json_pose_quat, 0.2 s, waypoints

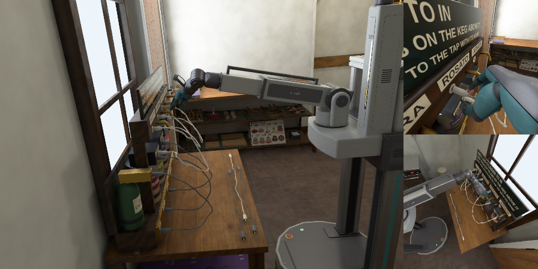R 822 -70 425, 62 4 -79, 8 -100 1, 15, tips 15 26 122, 15 76 123, 6 37 82, -9 31 75, -18 31 66. Base. Camera 657 1387 798, 2 -94 -34, -100 1 -8
{"arm": {"position": [0.822, -0.070, 0.425], "rotation": [0.009, -0.944, -0.038, -0.327], "gripper": 0.015, "thumb": [0.015, 0.026, 0.122], "index": [0.015, 0.076, 0.123], "middle": [0.006, 0.037, 0.082], "ring": [-0.009, 0.031, 0.075], "little": [-0.018, 0.031, 0.066]}, "base": [0.000, 0.000, 0.000]}

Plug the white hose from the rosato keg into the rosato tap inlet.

{"arm": {"position": [0.819, -0.070, 0.424], "gripper": 0.018, "thumb": [0.015, 0.024, 0.122], "middle": [0.006, 0.036, 0.083], "ring": [-0.009, 0.031, 0.077], "little": [-0.018, 0.032, 0.068]}}
